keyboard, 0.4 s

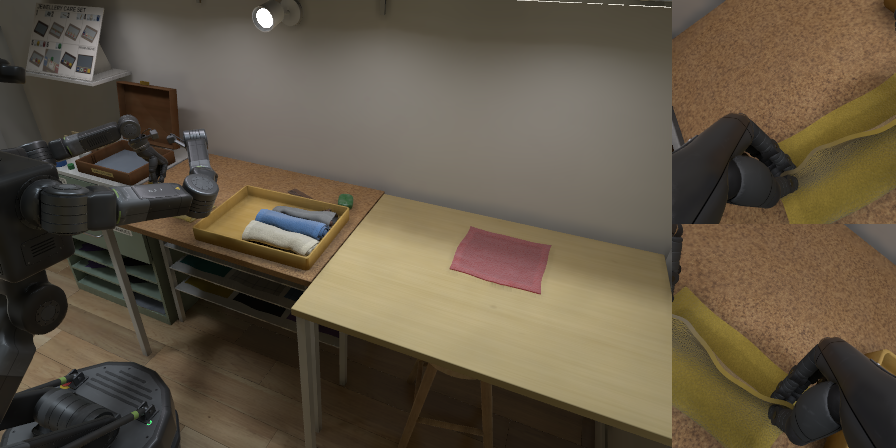R -500 785 1437, -31 90 -32, 27 40 87, 0, tips 15 33 123, 19 47 124, 5 46 124, -13 47 122, -27 49 109. L -660 784 1515, -3 90 -44, -47 -41 -78, 0, tips 15 -39 125, 20 -52 126, 4 -51 125, -13 -47 122, -28 -49 110. Base. Camera 1602, 0 54 84, 100 1 0

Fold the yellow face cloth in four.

R> d5 f12 w9 k3 j1 L> d5 f12 w10 k3 j1
